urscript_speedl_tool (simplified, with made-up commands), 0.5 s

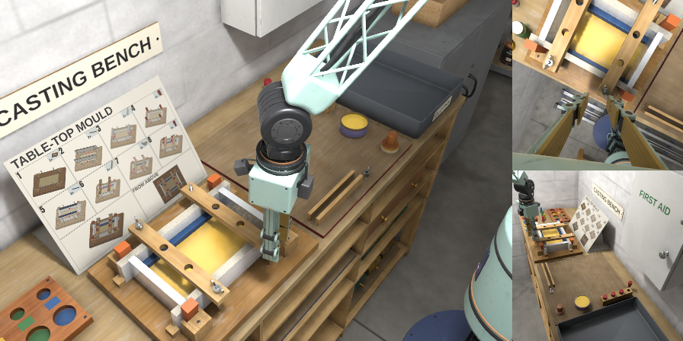R 38 849 656, -1 100 0, 37 0 93, 48. Camera 996, 0 70 72, 100 0 0

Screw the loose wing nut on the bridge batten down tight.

speedl(in_tool([0.048, 0.038, 0.019, 0.00, 0.01, 0.06]), a=5)
rq_move(235)
